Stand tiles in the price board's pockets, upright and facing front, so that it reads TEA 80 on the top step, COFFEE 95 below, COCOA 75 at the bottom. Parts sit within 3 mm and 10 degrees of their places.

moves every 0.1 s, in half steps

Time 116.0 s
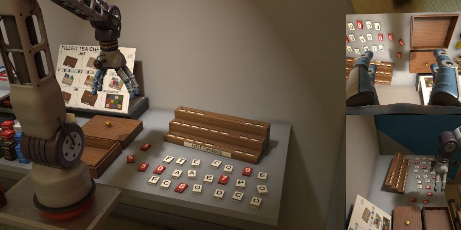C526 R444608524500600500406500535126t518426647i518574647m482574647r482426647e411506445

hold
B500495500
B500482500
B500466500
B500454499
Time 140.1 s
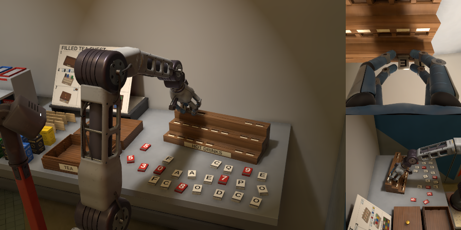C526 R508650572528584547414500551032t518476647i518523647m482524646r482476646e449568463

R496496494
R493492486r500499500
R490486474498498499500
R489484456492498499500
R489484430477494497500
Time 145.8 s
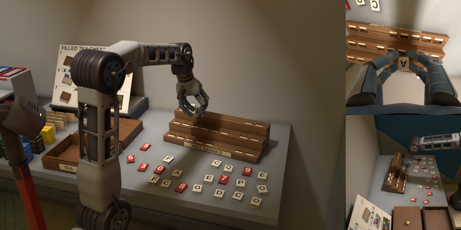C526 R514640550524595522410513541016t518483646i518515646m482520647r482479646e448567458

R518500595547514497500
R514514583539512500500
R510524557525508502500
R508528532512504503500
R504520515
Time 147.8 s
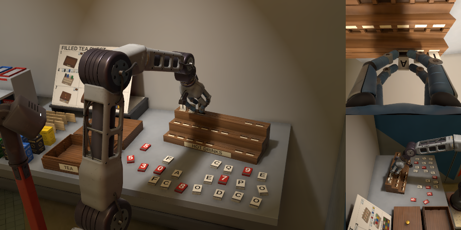C526 R517645567526587541414502551016t518483646i518515646m482520647r482479646e452568464

R500514500496500500500
R501514498
R501516498
R500516500
hold
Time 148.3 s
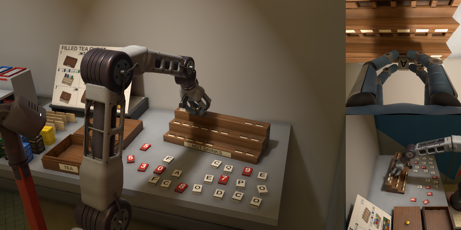C526 R517649567526588540414502551016t518483646i518515646m482520647r482479646e453569465

hold
hold
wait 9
R500502500
Rt500498500i500502500m500498499r500502499
R500502500t500494501i500506501m500502500r500498500
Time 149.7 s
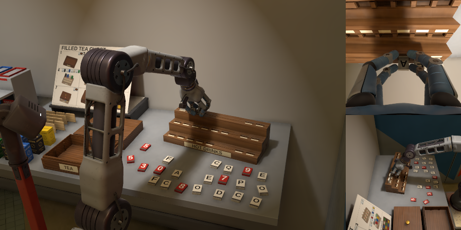C526 R517649567526588540414502551018t518482646i518516646m482520647r482479646e453569465

Rt500492501i500509501m500504500r500496500
Rm500505500r500496500
R498500499i500505500
R496496494m500502500
R493492486
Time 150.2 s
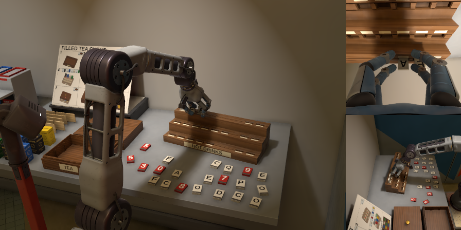C526 R517649566526588540414502551034t518475647i518525647m482525647r482475646e452569465

R490486474
R483484458498502499500
R477486433488500502500
R473490412478500506500
R474496395469500511500
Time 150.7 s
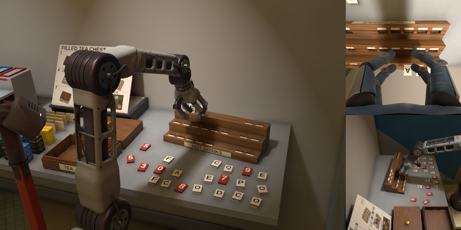C526 R511646548524592530414506551034t518475647i518525646m482525647r482475646e446566454

R471504385463500515500
R472512383461502516500
R472516383457504518500
R474520384454504521500
R477524387452504525500
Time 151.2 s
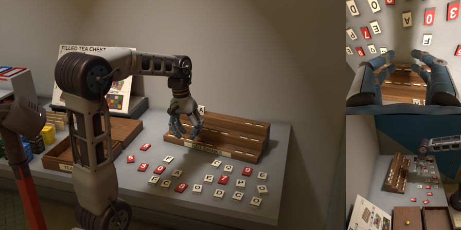C526 R503650516508599493414510549034t518475647i518525646m482525647r482475646e442566447

R480528395450506529500
R484532406452508531500
R488532418453508532500
R490534428453506532500
R491538440453506534500
